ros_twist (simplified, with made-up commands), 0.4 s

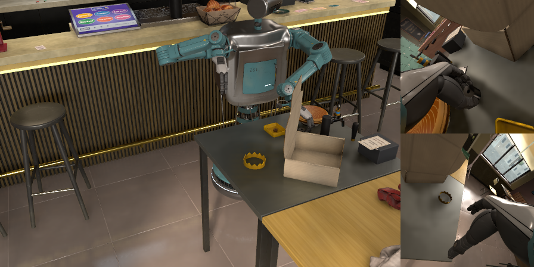R 426 -330 271, 0 0 -100, 97 -26 0, 96, tips 15 -12 123, 21 106 124, 4 106 125. L 557 38 28, 0 0 -100, -71 -71 0, 31, tips 15 -22 125, 24 -68 126, 6 -69 125. Base. Camera 1997 -938 997, -83 26 -50, 31 95 -3

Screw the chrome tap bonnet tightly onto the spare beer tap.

right_twist: {linear: {x: 0.000, y: 0.000, z: 0.000}, angular: {x: 0.00, y: 0.00, z: 0.00}}
right_gripper: {position: 0.096}
right_thumb: {thumb_x: 0.000, thumb_y: 0.000, thumb_z: 0.000}
right_index: {index_x: 0.000, index_y: 0.000, index_z: 0.000}
right_middle: {middle_x: 0.000, middle_y: 0.000, middle_z: 0.000}
left_twist: {linear: {x: 0.000, y: 0.000, z: 0.010}, angular: {x: 0.00, y: 0.00, z: 0.00}}
left_gripper: {position: 0.013}
left_thumb: {thumb_x: 0.005, thumb_y: -0.053, thumb_z: -0.015}
left_index: {index_x: -0.005, index_y: 0.024, index_z: -0.007}
left_middle: {middle_x: 0.000, middle_y: 0.027, middle_z: -0.007}
cmd_vel: {linear: {x: 0.000, y: 0.000}, angular: {z: 0.000}}
